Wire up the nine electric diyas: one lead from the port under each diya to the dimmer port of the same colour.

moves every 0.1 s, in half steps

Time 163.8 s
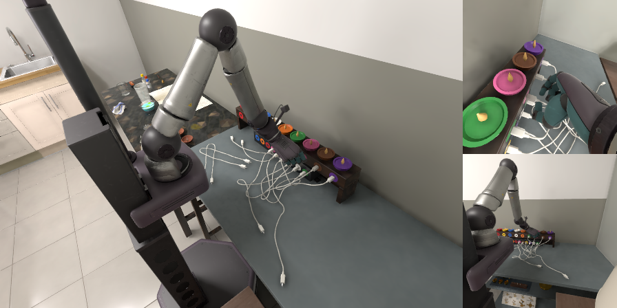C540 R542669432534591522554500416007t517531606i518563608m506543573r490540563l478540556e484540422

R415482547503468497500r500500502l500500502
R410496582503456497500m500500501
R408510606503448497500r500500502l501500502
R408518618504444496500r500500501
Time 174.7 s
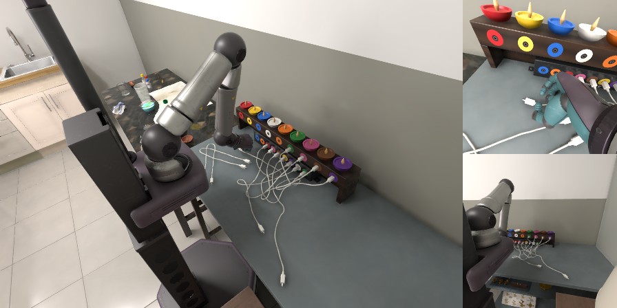C540 R487692486482589541591500540008t517531607i518563608m507544574r490540566l479539559e490562445

hold
hold
R500500497
R500500497
hold
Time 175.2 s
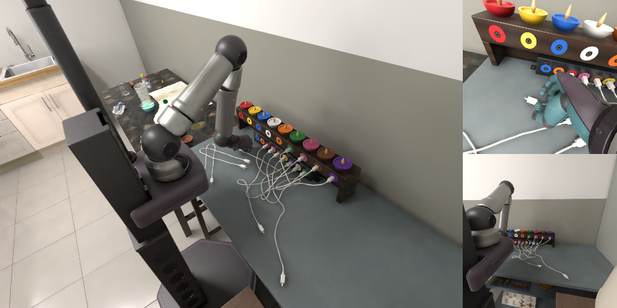C540 R486693487481589541591500541008t517531607i518563608m507544574r490540566l479539559e491564446

R499502501
R496508507503498500500
R493516510
R493524513
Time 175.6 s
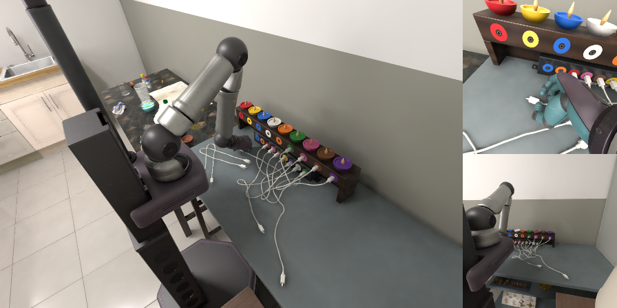C540 R486695489481589542591500542008t517531607i518563608m507544574r490540566l479539559e491565447

R493526510500498500500
R494524508
R496520504t500505500i501495500
R497514503
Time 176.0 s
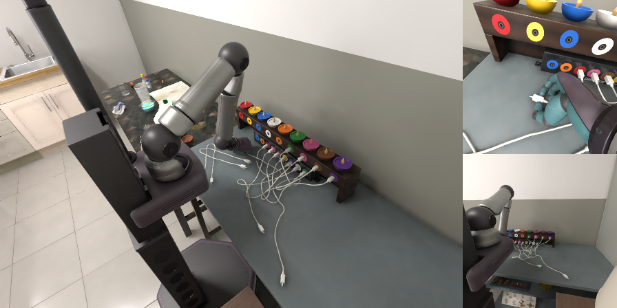C540 R485699490481589541591500542004t517533607i518561608m507544574r490540566l479539559e492570449

Ri501495500
Rt500498500i500499500
Rt501507496i501491495m500500499r500501499l500500499
Rt502517490i503482489m500500497r500500497l500500497
